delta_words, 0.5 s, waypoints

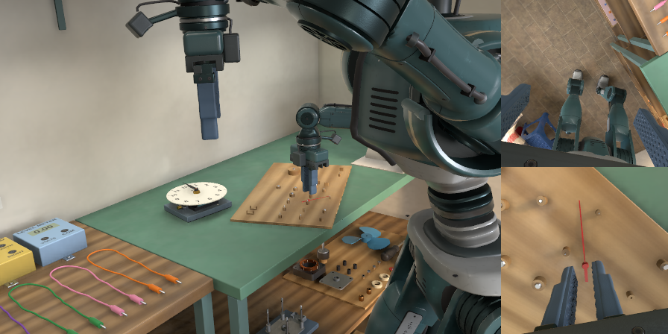R 137 525 1344, 0 100 0, 56 0 -83, 17. L -63 161 695, 0 100 0, -3 0 100, 110. Base. Camera 571, -2 32 95, 100 5 0

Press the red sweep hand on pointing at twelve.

R left 2 down 18 near 1 L right 0 B500500500
